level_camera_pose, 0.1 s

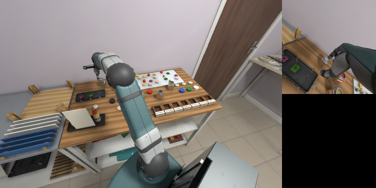R -346 486 707, -17 98 -1, -35 -5 94, 31, tips 15 16 125, 15 80 126, 6 43 74. Base. Head -42 44. Camera 1521, 0 69 72, 100 0 0
R413622427483598499465495594031t500500500i500500500m500500500 B500500500 E500500

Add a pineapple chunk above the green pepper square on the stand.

R426625434488599502465493593027t500502500i500495500m500500501
